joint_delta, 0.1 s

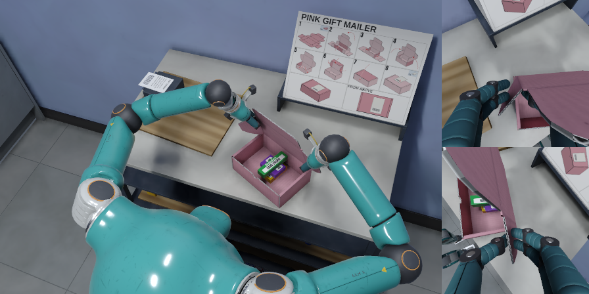R joints 66 55 -39 111 74 -84 84, 506 -130 1023, 36 32 -88, 88 -42 21, 0, tips 0 -14 144, 12 0 143, -12 2 146. L joints 74 46 -44 102 62 -89 129, 554 103 1028, 45 -18 -87, -40 -92 -2, 18, tips 0 18 146, 12 -17 146, -12 -17 147. Torso joints 484. Base. Camera -239 -370 2129, 47 37 -80, 52 -85 -8

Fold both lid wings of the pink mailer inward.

R500500500500501499502500t500520490i500490495m500481489 L481519506526501526458499t500500500i500500500m500500499 B500500500
